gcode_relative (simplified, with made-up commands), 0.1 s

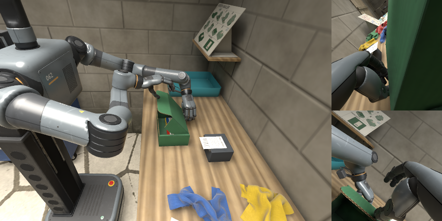R 519 140 252, 57 16 -81, 77 22 59, 64, tips 17 7 123, 27 87 125, 6 87 124, -16 87 121. L 657 174 60, 3 -18 -98, -25 95 -18, 10, tips 17 -34 123, 25 -60 125, 6 -60 125, -14 -61 121. Base. Camera 497 -575 662, 4 80 -59, 100 -1 5

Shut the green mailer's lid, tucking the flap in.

T1 G91 G1 X-1.1 Y0.5 Z-7.6 A-0.5 B1.3 C0.0 S63.8
T2 G91 G1 X0.0 Y0.0 Z0.0 A0.0 B0.0 C0.0 S10.6
